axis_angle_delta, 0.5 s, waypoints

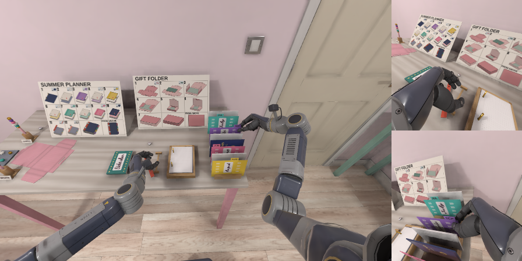R 628 -253 148, 6 76 -65, 99 -12 -6, 0, tips 14 41 123, 17 51 125, 6 51 125, -10 40 60, -21 40 54. L 533 147 83, 60 -48 -65, -70 -70 -13, 29, tips 15 -25 124, 24 -69 125, 6 -69 125, -10 -40 66, -21 -39 59. Base. Camera 115 -7 665, 71 -6 -71, -8 -100 0

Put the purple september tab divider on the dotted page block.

right position: 0.0 0.0 1.4; thumb: 0.3 2.8 -1.4; index: 0.3 -1.4 -0.6; middle: -0.1 -1.3 -0.8; ring: 0.0 0.1 -0.3; little: 0.0 0.2 -0.4
left position: 0.0 0.0 0.0; rotation: 0.33 0.55 -0.77 0.1; thumb: 0.0 0.0 0.0; index: 0.0 0.0 0.0; middle: 0.0 0.0 0.0; ring: 0.0 0.0 0.0; little: 0.0 0.0 0.0
base: 0.0 0.0 0.0
